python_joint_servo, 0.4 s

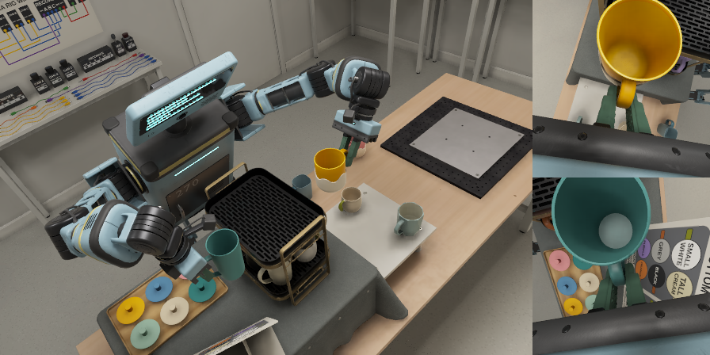R joints 144 30 -98 58 -57 104 -57, 566 -228 513, 0 24 -97, 100 2 0, 12. L joints 138 40 -89 66 -53 98 -52, 557 237 505, 1 -50 -87, -100 -4 1, 14. Torso joints 447. Base. Camera 1087 -344 1237, -61 38 -69, 65 74 -16
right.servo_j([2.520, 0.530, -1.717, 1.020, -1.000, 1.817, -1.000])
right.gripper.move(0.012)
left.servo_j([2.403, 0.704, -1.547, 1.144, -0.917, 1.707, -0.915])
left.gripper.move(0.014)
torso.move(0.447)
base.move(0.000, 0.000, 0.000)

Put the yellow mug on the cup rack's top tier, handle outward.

right.servo_j([2.515, 0.473, -1.694, 1.028, -0.987, 1.791, -0.938])
right.gripper.move(0.000)
left.servo_j([2.393, 0.647, -1.532, 1.167, -0.920, 1.657, -0.861])
left.gripper.move(0.000)
